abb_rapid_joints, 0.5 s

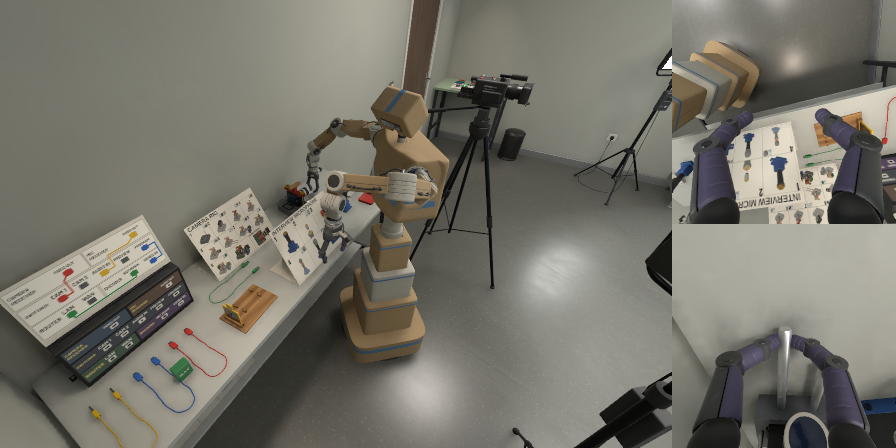R joints 79 59 -125 63 -42 15 -27, 360 -553 879, 6 4 -100, -64 77 -1, 7, tips 0 -11 145, 0 12 146. L joints 135 43 -133 93 -80 31 -16, 398 395 1198, 0 0 -100, 83 55 0, 73, tips 0 45 146, 0 -45 147. Torso joints 648. Base. Camera 555 1236 2033, -15 -76 -63, -98 19 0
T_ROB_R: MoveAbsJ [78.5,59.2,-125.3,63.4,-41.6,14.6,-27.5], vmax, fine, tool0;
T_ROB_R: g_MoveTo 7.2;
T_ROB_R: Set_thumb [0.0,-11.4,145.4];
T_ROB_R: Set_index [0.0,12.4,146.0];
T_ROB_L: MoveAbsJ [135.4,42.8,-132.7,93.0,-79.9,30.8,-15.6], vmax, fine, tool0;
T_ROB_L: g_MoveTo 73.4;
T_ROB_L: Set_thumb [0.0,45.2,146.0];
T_ROB_L: Set_index [0.0,-44.8,147.0];
Set_torso [648.2];
Set_base [0.0,0.0,0.0];

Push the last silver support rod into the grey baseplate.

T_ROB_R: MoveAbsJ [78.0,50.6,-123.6,57.3,-44.0,16.1,-24.1], vmax, fine, tool0;
T_ROB_R: g_MoveTo 0.0;
T_ROB_R: Set_thumb [0.0,18.9,127.2];
T_ROB_R: Set_index [0.0,-33.3,110.3];
T_ROB_L: MoveAbsJ [135.4,42.8,-132.7,93.1,-79.9,30.7,-15.6], vmax, fine, tool0;
T_ROB_L: g_MoveTo 73.8;
T_ROB_L: Set_thumb [0.0,45.0,145.8];
T_ROB_L: Set_index [0.0,-44.7,146.7];
